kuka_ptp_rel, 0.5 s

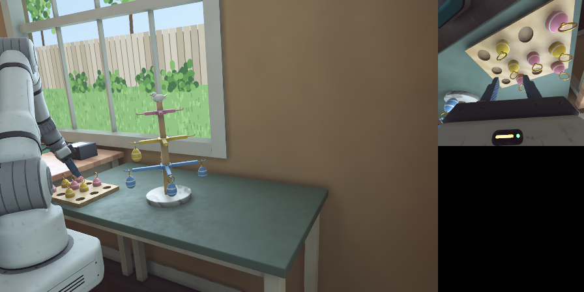R joints -53 39 96 -32 44 97, 484 420 109, 34 -15 -93, 37 93 -1, 52. Torso joints 415. Camera -278 -691 487, 84 48 -24, 48 -88 -5

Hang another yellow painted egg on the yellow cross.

PTP_REL {A1 -0.37, A2 0.76, A3 -0.55, A4 -0.03, A5 -0.61, A6 -0.18}
